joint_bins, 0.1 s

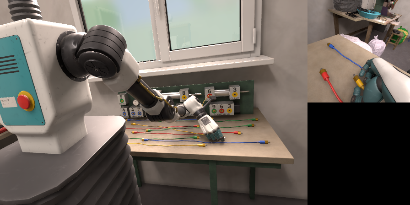R joints 42 9 33 -30 -98 165, 471 -461 -1, 15 -43 -89, -94 -34 0, 16, tips 17 25 106, 17 69 108, 6 43 74, -10 40 67, -22 39 60. Torso joints 335. Base. Camera -369 -432 478, 90 32 -29, 29 -95 -14

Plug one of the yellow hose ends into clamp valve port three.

129 128 126 128 129 129 42 128 128 128 128 128 128 128 128 128 128 128 128 128 128 128 128 128 128 128
